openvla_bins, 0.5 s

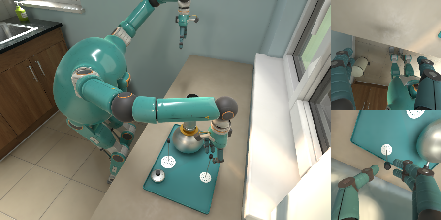R 177 168 734, 0 74 67, -20 -66 73, 28, tips 0 -23 145, 12 23 146, -12 22 146. L 97 -400 1128, 0 74 67, -15 66 -74, 126, tips 0 75 145, 12 -74 147, -12 -74 147. Base. Camera 792, 0 -74 -67

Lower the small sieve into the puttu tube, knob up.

128 131 131 128 130 128 37 128 132 128 128 124 128 128 125 128 128 128 128 128 128 128 255 128 128 128 128 128 128 128 128 128 128 128 128
